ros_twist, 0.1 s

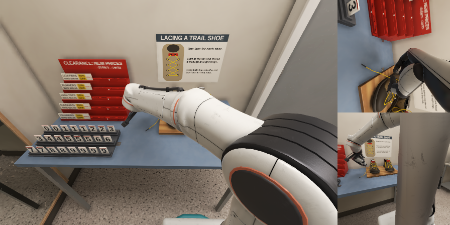R 613 244 121, 37 -48 -80, 82 57 3, 4, tips 24 48 154, 25 85 157, 9 62 105, -14 57 94, -30 55 85. Base. Camera 27 159 587, 78 1 -63, 2 -100 0

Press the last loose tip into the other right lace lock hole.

twist: {linear: {x: -0.044, y: 0.053, z: -0.063}, angular: {x: 0.59, y: 0.46, z: 0.04}}
gripper: {position: 0.004}
thumb: {thumb_x: 0.000, thumb_y: 0.000, thumb_z: 0.000}
index: {index_x: 0.000, index_y: 0.000, index_z: 0.000}
middle: {middle_x: 0.000, middle_y: 0.000, middle_z: 0.000}
ring: {ring_x: 0.000, ring_y: 0.000, ring_z: 0.000}
little: {little_x: 0.000, little_y: 0.000, little_z: 0.000}
cmd_vel: {linear: {x: 0.000, y: 0.000}, angular: {z: 0.00}}
